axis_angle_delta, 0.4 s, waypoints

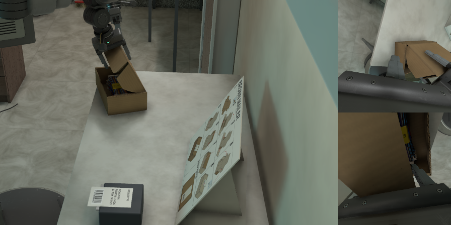R 455 44 124, 36 5 -93, -91 23 -34, 83. L 517 180 144, 3 -52 -85, -29 -82 49, 0. Base. Camera -102 -1604 1010, 36 76 -54, 91 -41 3

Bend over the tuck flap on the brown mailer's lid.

right position: -1.4 0.5 -3.8; rotation: 0.23 0.97 0.06 9.4; gripper: 9.1
left position: 0.4 0.0 -0.3; rotation: -0.93 0.35 -0.12 0.9
base: 0.0 0.0 0.0
